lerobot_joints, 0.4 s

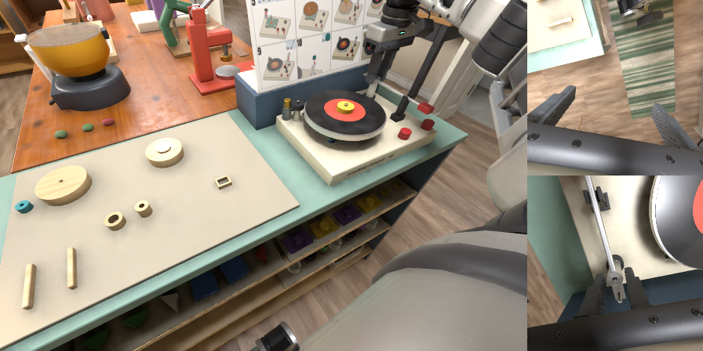R joints 96 63 -89 41 -92 96 163, 461 -601 106, -1 1 -100, 8 100 1, 29. L joints 129 85 -98 124 111 -113 103, 291 352 210, 0 0 -100, -87 50 0, 110. Torso joints 319. Base. Head -32 48. Camera 107 -42 391, 57 -35 -74, -53 -85 0
{"right_j1.pos": 95.5, "right_j2.pos": 62.5, "right_j3.pos": -89.4, "right_j4.pos": 40.9, "right_j5.pos": -92.3, "right_j6.pos": 96.2, "right_j7.pos": 162.7, "right_grip.pos": 26, "left_j1.pos": 129.0, "left_j2.pos": 85.2, "left_j3.pos": -98.0, "left_j4.pos": 124.4, "left_j5.pos": 110.9, "left_j6.pos": -113.1, "left_j7.pos": 103.5, "left_grip.pos": 100, "t1.pos": 319.2, "forward.pos": 0.0, "left.pos": 0.0, "turn_left.pos": 0.0, "pan.pos": -32.0, "tilt.pos": 47.9}

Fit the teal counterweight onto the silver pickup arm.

{"right_j1.pos": 98.0, "right_j2.pos": 63.6, "right_j3.pos": -89.1, "right_j4.pos": 44.9, "right_j5.pos": -93.2, "right_j6.pos": 99.1, "right_j7.pos": 161.6, "right_grip.pos": 26, "left_j1.pos": 129.0, "left_j2.pos": 85.2, "left_j3.pos": -98.0, "left_j4.pos": 124.4, "left_j5.pos": 110.9, "left_j6.pos": -113.1, "left_j7.pos": 103.5, "left_grip.pos": 100, "t1.pos": 319.2, "forward.pos": 0.0, "left.pos": 0.0, "turn_left.pos": 0.0, "pan.pos": -31.8, "tilt.pos": 47.9}
